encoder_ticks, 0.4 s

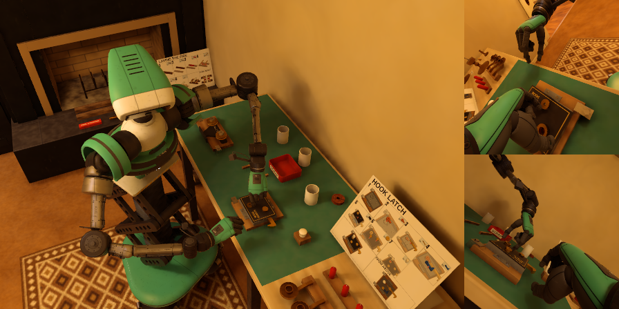R joints 45 46 -56 99 139 -28 -87, 509 -7 77, 25 68 -69, 23 65 73, 20, tips 15 22 124, 15 71 125, 6 43 74, -10 40 66, -21 40 59. L joints 112 60 -118 114 93 -47 -4, 459 168 62, -11 14 -98, -56 81 18, 38, tips 15 -9 124, 13 -79 125, 7 -43 74, -10 -40 66, -21 -39 59. Torso joints 233. Base. Camera 1131 -801 1389, -46 57 -68, 80 61 -3
2556,2577,1409,3169,3631,1732,1063,20,15,22,124,15,71,125,6,43,74,-10,40,66,-21,40,59,3323,2733,711,3343,3101,1518,2001,38,15,-9,124,13,-79,125,7,-43,74,-10,-40,66,-21,-39,59,233,0,0,2048

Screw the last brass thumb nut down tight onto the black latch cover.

2562,2580,1406,3175,3628,1736,1070,20,15,23,124,15,72,125,6,43,73,-10,40,66,-22,40,59,3358,2735,679,3391,3081,1530,2048,43,15,-9,125,15,-89,125,6,-44,74,-10,-41,66,-21,-40,59,230,0,0,2047
